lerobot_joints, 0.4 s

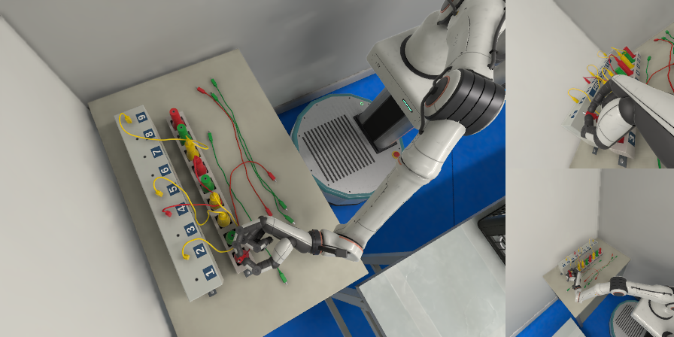R joints -37 74 72 95 -87 78, 831 279 132, 98 16 -10, 17 -98 4, 0, tips 25 53 155, 26 80 156, 9 64 89, -14 61 80, -31 59 72. Torso joints 580. Base. Camera 849 273 891, -20 -25 -95, -89 45 7
{"j1.pos": -36.5, "j2.pos": 73.5, "j3.pos": 72.0, "j4.pos": 95.2, "j5.pos": -86.7, "j6.pos": 78.0, "grip.pos": 0, "thumb_x.pos": 25.4, "thumb_y.pos": 52.9, "thumb_z.pos": 154.5, "index_x.pos": 25.9, "index_y.pos": 80.0, "index_z.pos": 155.9, "middle_x.pos": 9.2, "middle_y.pos": 64.0, "middle_z.pos": 88.5, "ring_x.pos": -14.3, "ring_y.pos": 60.6, "ring_z.pos": 79.5, "little_x.pos": -31.0, "little_y.pos": 59.4, "little_z.pos": 72.0, "t1.pos": 579.8, "forward.pos": 0.0, "left.pos": 0.0, "turn_left.pos": 0.0}

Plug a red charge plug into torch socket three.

{"j1.pos": -36.6, "j2.pos": 75.5, "j3.pos": 70.1, "j4.pos": 95.8, "j5.pos": -88.1, "j6.pos": 77.5, "grip.pos": 0, "thumb_x.pos": 27.9, "thumb_y.pos": 75.5, "thumb_z.pos": 142.2, "index_x.pos": 30.9, "index_y.pos": 59.0, "index_z.pos": 142.9, "middle_x.pos": 9.2, "middle_y.pos": 64.1, "middle_z.pos": 88.5, "ring_x.pos": -14.9, "ring_y.pos": 60.6, "ring_z.pos": 79.1, "little_x.pos": -30.4, "little_y.pos": 59.3, "little_z.pos": 71.9, "t1.pos": 579.5, "forward.pos": 0.0, "left.pos": 0.0, "turn_left.pos": 0.0}
